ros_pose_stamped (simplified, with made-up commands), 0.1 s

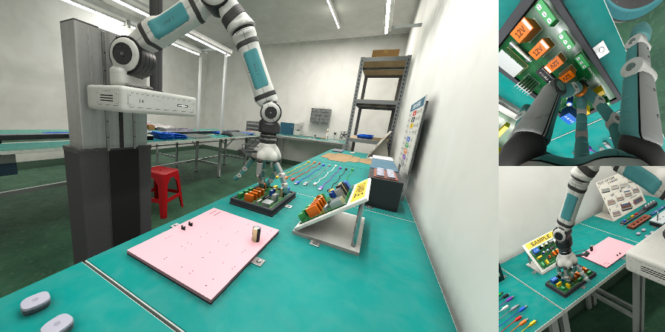R 522 193 41, 0 0 -100, 0 100 0, 7, tips 0 -12 146, 100 -33 140, 7 9 147, -7 9 146, -97 -32 140. Base. Camera 850 -523 275, -47 86 -22, 86 50 9
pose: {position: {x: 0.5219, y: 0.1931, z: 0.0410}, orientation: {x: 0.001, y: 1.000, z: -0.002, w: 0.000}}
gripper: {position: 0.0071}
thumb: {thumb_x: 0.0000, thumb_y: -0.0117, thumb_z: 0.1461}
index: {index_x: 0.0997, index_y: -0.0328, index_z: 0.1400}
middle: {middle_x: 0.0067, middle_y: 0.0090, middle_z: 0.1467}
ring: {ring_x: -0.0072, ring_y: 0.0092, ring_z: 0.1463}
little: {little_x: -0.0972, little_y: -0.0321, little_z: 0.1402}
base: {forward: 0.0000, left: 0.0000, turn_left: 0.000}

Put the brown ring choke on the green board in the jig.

pose: {position: {x: 0.5219, y: 0.1935, z: 0.0400}, orientation: {x: 0.001, y: 1.000, z: 0.001, w: -0.003}}
gripper: {position: 0.0000}
thumb: {thumb_x: 0.0000, thumb_y: -0.0089, thumb_z: 0.1446}
index: {index_x: 0.1041, index_y: -0.0343, index_z: 0.1363}
middle: {middle_x: 0.0045, middle_y: 0.0064, middle_z: 0.1451}
ring: {ring_x: -0.0048, ring_y: 0.0069, ring_z: 0.1449}
little: {little_x: -0.0969, little_y: -0.0320, little_z: 0.1403}
